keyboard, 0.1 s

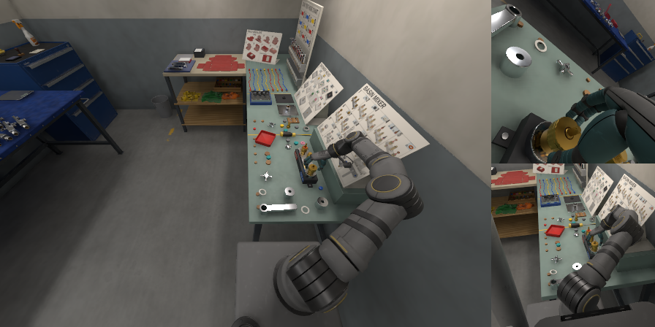R 329 624 499, 0 100 0, -96 0 28, 44, tips 13 11 105, 20 67 105, 5 67 106. Base. Head 0 50. Camera 1516, 0 77 64, 100 0 0

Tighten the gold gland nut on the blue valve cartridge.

> x2 thumb 0 1 0 index 0 -1 0 middle 0 -1 0
